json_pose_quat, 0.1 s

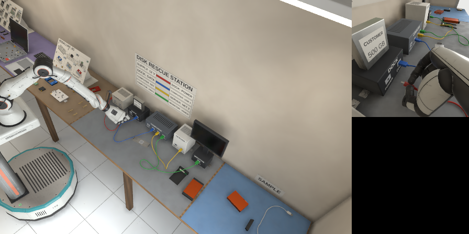R 719 -367 29, 51 9 -85, 18 -98 0, 0, tips 25 52 154, 26 77 157, 9 65 86, -15 62 77, -32 60 70. Base. Camera -63 -1500 1550, 53 43 -73, 71 -70 11
{"arm": {"position": [0.719, -0.367, 0.029], "rotation": [0.025, -0.959, -0.085, -0.269], "gripper": 0.000, "thumb": [0.025, 0.052, 0.154], "index": [0.026, 0.077, 0.157], "middle": [0.009, 0.065, 0.086], "ring": [-0.015, 0.062, 0.077], "little": [-0.032, 0.060, 0.070]}, "base": [0.000, 0.000, 0.000]}

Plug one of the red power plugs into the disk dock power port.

{"arm": {"position": [0.720, -0.366, 0.030], "thumb": [0.028, 0.064, 0.147], "index": [0.028, 0.066, 0.151], "middle": [0.009, 0.064, 0.088], "ring": [-0.015, 0.062, 0.078], "little": [-0.031, 0.060, 0.070]}}
